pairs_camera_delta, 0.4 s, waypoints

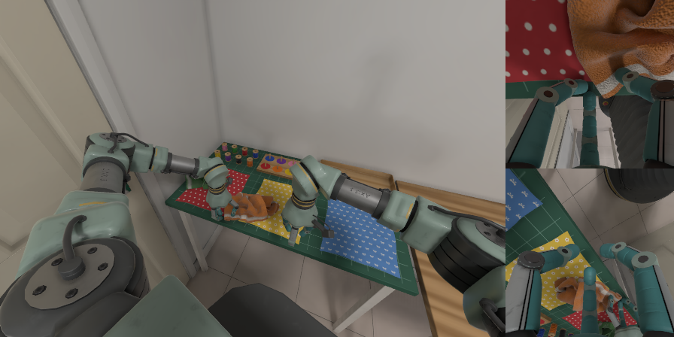R 129 200 582, 0 78 63, -100 6 -7, 31, tips 0 -24 146, 20 12 147, -20 12 147. L -128 190 780, 0 77 64, 100 -6 8, 28, tips 0 44 147, 10 -6 147, -10 -6 147. Base. Head 37 39. Camera 1441, 0 -77 -63

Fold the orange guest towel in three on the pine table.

R: position x=+0 y=+0 z=+0 rotation rx=+0.0 ry=+0.0 rz=+0.0 grip=-1 thumb thumb_x=+0 thumb_y=-1 thumb_z=+0 index index_x=+0 index_y=+0 index_z=+0 middle middle_x=+0 middle_y=+0 middle_z=+0 | L: position x=+0 y=+0 z=+0 grip=-25 thumb thumb_x=+0 thumb_y=-10 thumb_z=-1 index index_x=-7 index_y=+4 index_z=+0 middle middle_x=+8 middle_y=+5 middle_z=-1 | base forward=+0 left=+0 turn_left=+0.0 | head pan=-0.1 tilt=+0.0
